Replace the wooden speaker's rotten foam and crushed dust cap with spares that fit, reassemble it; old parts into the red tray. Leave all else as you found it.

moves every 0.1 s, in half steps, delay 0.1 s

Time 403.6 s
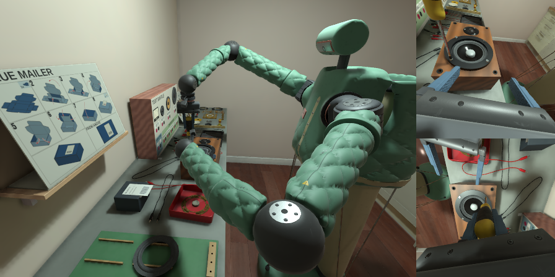C523 R476586488500600501400500491029e540493590 L495614468530553579593500464110e537570313

hold
R502496503500494500500
R503488501500484500500
R503484501500452500500e489518497
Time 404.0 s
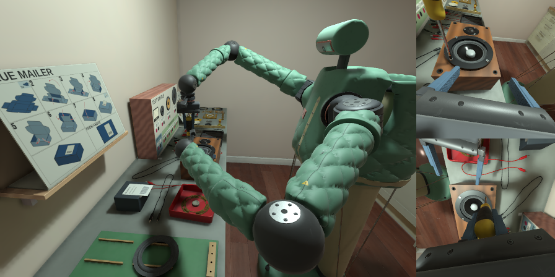C523 R476586488500600500401500487029e540493591 L495614468530553579593500464110e537570313

R504490502500414500500e486532504
R504494502500394500500e482544508
R504498502500390500500
R504498502500390500500
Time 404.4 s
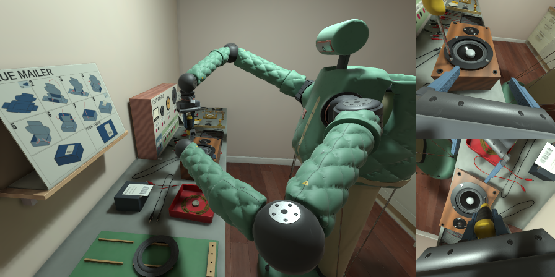C523 R476584488500600501429500430029e538499594 L495614468530553579593500464110e537570313

R502498503500392500500e486542504
R503496501500392500500
R503496501500392500500
R504498502500392500500e486536499
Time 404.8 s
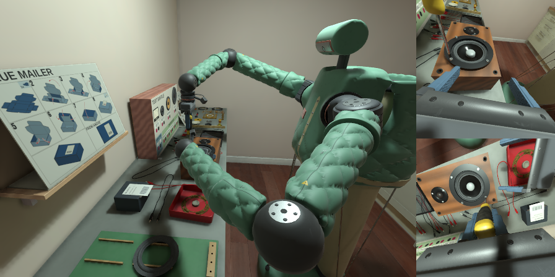C523 R476584488499600501493501400029e537504596 L495614468530553579593500464110e537570313

R502498503500394500500
R501496502500394500500
R504498502500392500500e488536500
R504496502500390500500
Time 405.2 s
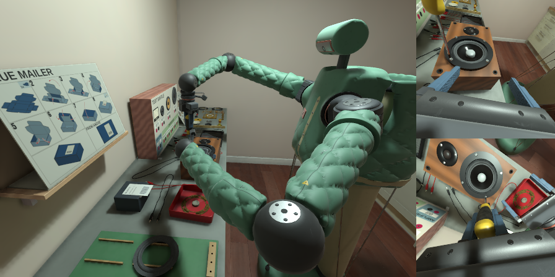C523 R476584488499600500575501434029e536512599 L495614468530553579593500464110e537570313

R501498502500392500500
R501496502499392498500e488530495
R504498502499392498500
R503496501500392500500
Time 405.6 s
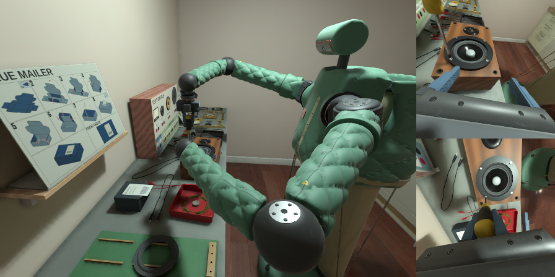C523 R475584488500600500599500510029e535517600 L495614468530553579593500464110e537570313

R503498501500390500500e488528491
R503498501500392500500
R503496501500392500500
R501496502500392500500e489528493
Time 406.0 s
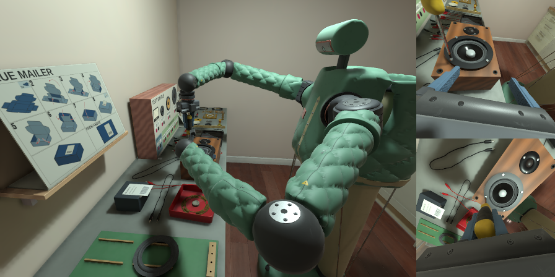C523 R476585488500600499560500580029e534522600 L495614468530553579593500464110e537570313

R503496501500390500500
R503498501500392500500e489522490
R503504501500424500500
R503510501500468500500
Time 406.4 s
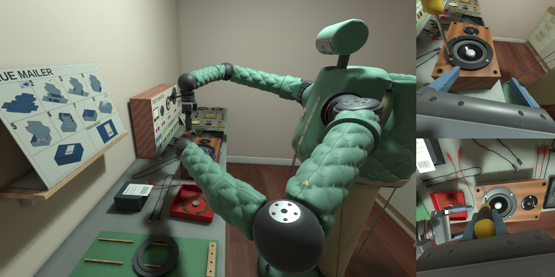C523 R475585488500600500485500599029e534525600 L495614468530553579593500464110e537570313

R504510502
hold
R504502502498534501500
R503502501498580501500
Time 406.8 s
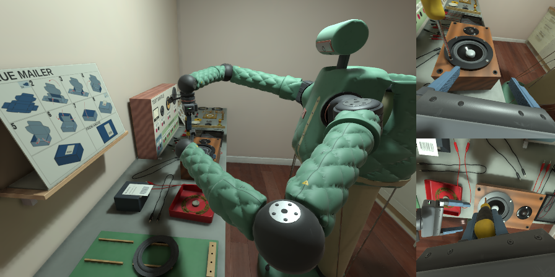C523 R475586488500600500478500597029e533526600 L495614468530553579593500464110e537570313

R501502502498604501500e496496493
R501502502498612501500
R503502501498614501500e498490492
R503502501498610501500
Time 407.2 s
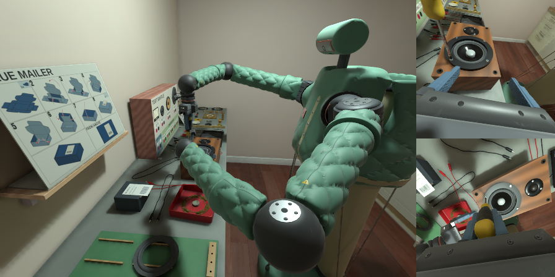C523 R475586488500600500546500589029e534524600 L495614468530553579593500464110e537570313

R503502501498610501500e498490492
R504502502498612501500
R504502502498610501500
R503502501498612501500e498490492
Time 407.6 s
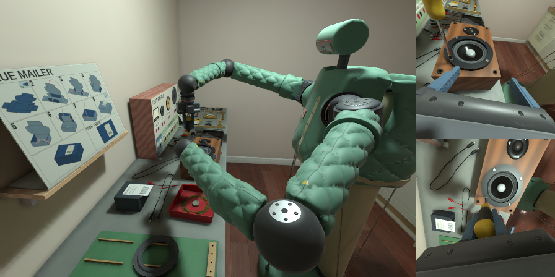C523 R476586488500600500599500515029e535518600 L495614468530553579593500464110e537570313

R503502501498612501500
R503502501499614503500e497484488
R503502501499614503500
R503502501499612503500e497484488
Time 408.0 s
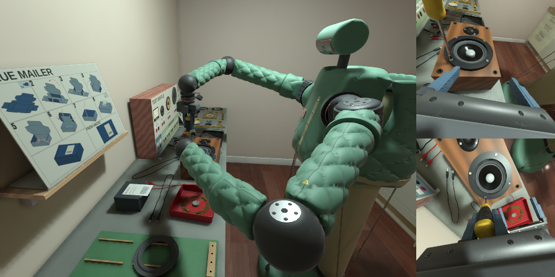C523 R476586488500600501578501437029e535513598 L495614468530553579593500464110e537570313

R503502501498614501500
R504502502498614501500e498482485
R504502502499612503500
R503502501501612502500
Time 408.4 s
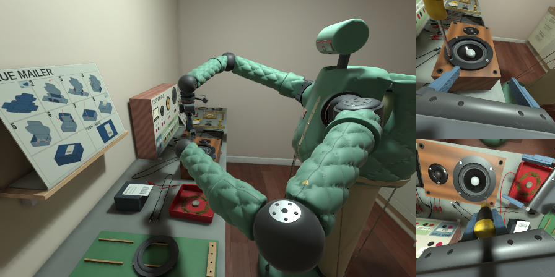C523 R476586488500600500505500400029e537507596 L495614468530553579593500464110e537570313

R503502501500612500500
R501502502500612500500e498478480
R502502503498614501500
R504502502501614502500
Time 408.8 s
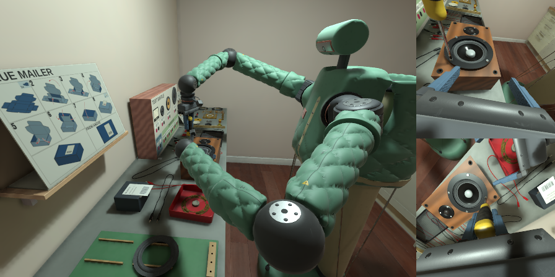C523 R476586488500600501429501429029e538500594 L495614468530553579593500464110e537570313

R503502501501614502500e497476476
R501496502500580500500
R502488503500526500500
R504484502500466500500
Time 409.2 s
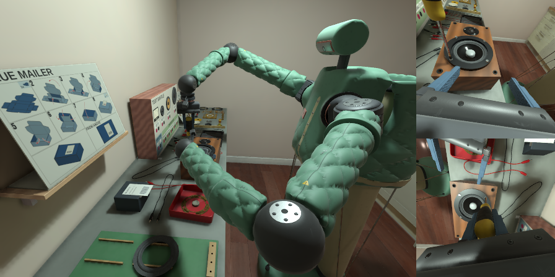C523 R476586488500600501401500487029e539495592 L495614468530553579593500464110e537570313

R504488502500418500500
R504496502500396500500e484538505
R504498502500392500500
R504496502500392500500
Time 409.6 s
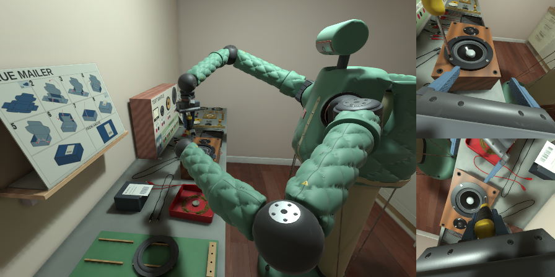C523 R476585488500600501428501431029e538501595 L495614468530553579593500464110e537570313

R504498502499394498500
R503496501500394500500e487536501
R503498501500392500500
R504496502500390500500
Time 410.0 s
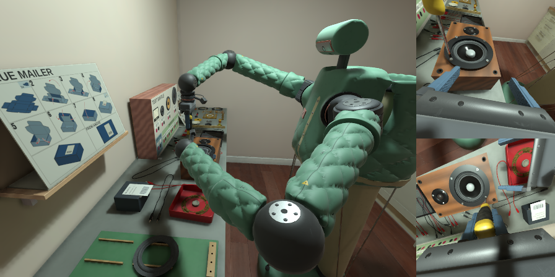C523 R476584488499600501501501400029e537508597 L495614468530553579593500464110e537570313

R502498503499394498500e488534500
R502498503499392498500
R503496501498392501500
R503498501498392501500e489536502
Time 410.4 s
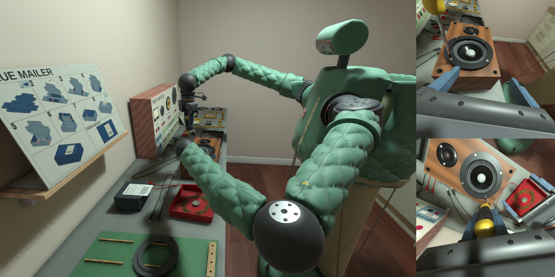C523 R476584488500600500574500433029e536514599 L495614468530553579593500464110e537570313

R502496503500394500500
R504498502500392500500e490526494
R503498501500392500500
R503496501500392500500
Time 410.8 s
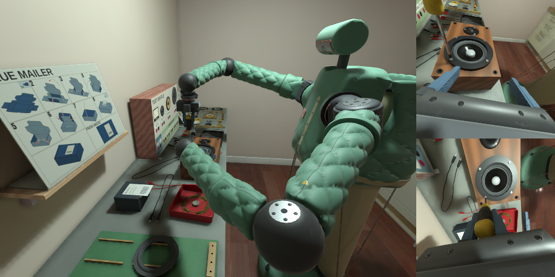C523 R476585488499600499600501499029e535517600 L495614468530553579593500464110e537570313

R501496502500390500500
R501498502500394500500e489526493
R503498501500392500500
R503496501500390500500
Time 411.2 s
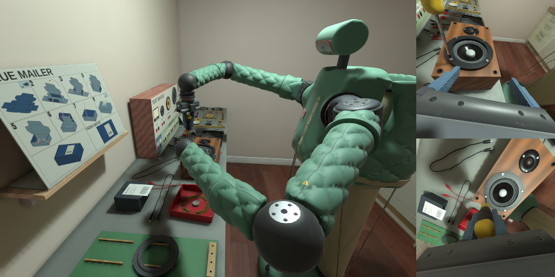C523 R475585488500600499562501579029e534523601 L495614468530553579593500464110e537570313

R503498501500390500500e490524492
R503496501500390500500
R503496501500420500500
R504498502500466500500
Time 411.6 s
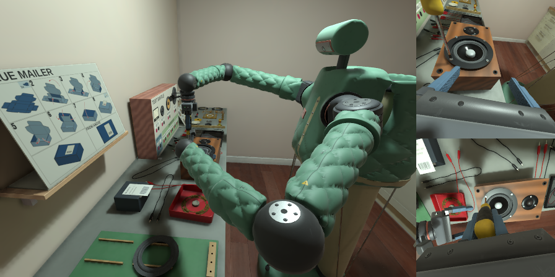C523 R475585488500600500493501600029e534526601 L495614468530553579593500464110e537570313

R504498502500492500500
hold
hold
R503500501
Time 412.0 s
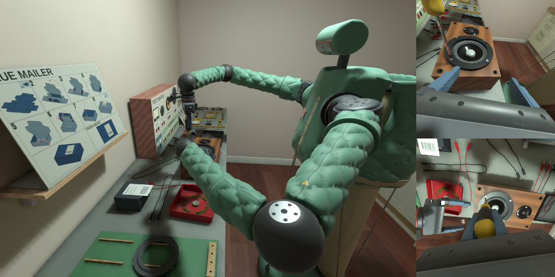C523 R476585488501600500477500597029e533527601 L495614468530553579593500464110e537570313

R501510502
R501510502
R503504501
R503502501498530501500
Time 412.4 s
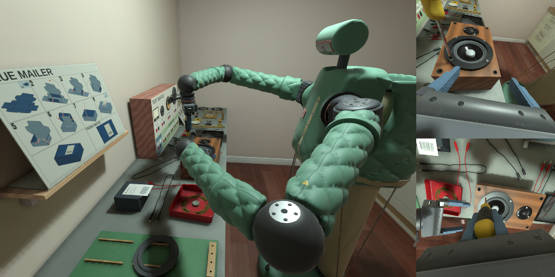C523 R475586488500600500477500597029e533528600 L495614468530553579593500464110e537570313

R503502501498574501500e497498495
R503502501498602501500
R503502501498612501500
R503502501498612501500e498490492
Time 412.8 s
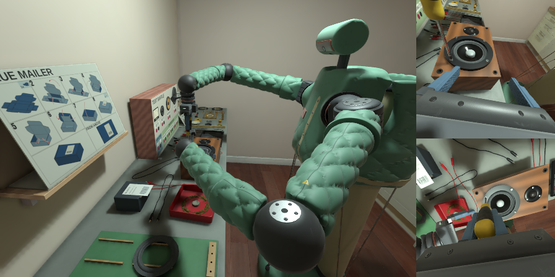C523 R475586488500600500543500590029e534525600 L495614468530553579593500464110e537570313

R504502502498612501500
R504502502498612501500
R504502502498612501500e497490490
R503502501498612501500
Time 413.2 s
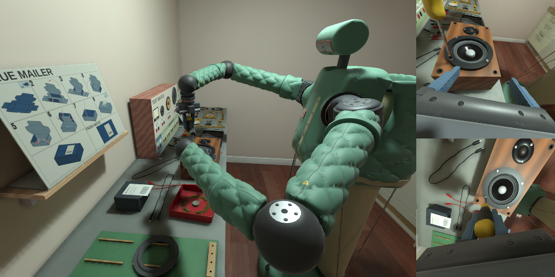C523 R476586488500600500596500529029e534520600 L495614468530553579593500464110e537570313

R503502501498614501500
R503502501498612501500
R503502501499612503500e496484486
R503502501499610503500
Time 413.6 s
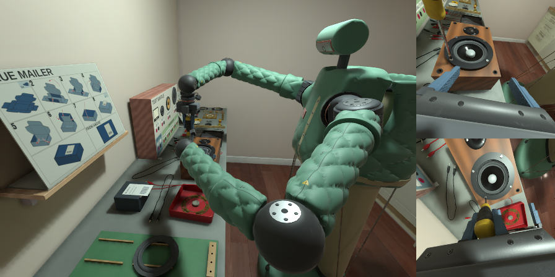C523 R476586488500600500590500456029e535518599 L495614468530553579593500464110e537570313

R503502501499612503500
R503502501498614501500e497486488
R503502501498614501500
R503502501499614503500
